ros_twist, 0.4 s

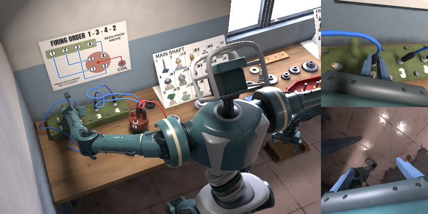R 137 -431 695, 0 0 -100, -70 -71 0, 110. L 651 486 857, 74 -17 -65, -25 -97 -4, 16. Base. Camera -785 543 2211, 67 -24 -70, -37 -93 -3

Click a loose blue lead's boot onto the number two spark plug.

right_twist: {linear: {x: 0.000, y: 0.000, z: 0.000}, angular: {x: 0.00, y: 0.00, z: 0.00}}
right_gripper: {position: 0.110}
left_twist: {linear: {x: -0.001, y: 0.000, z: -0.018}, angular: {x: 0.00, y: 0.00, z: 0.00}}
left_gripper: {position: 0.000}
cmd_vel: {linear: {x: 0.000, y: 0.000}, angular: {z: 0.000}}
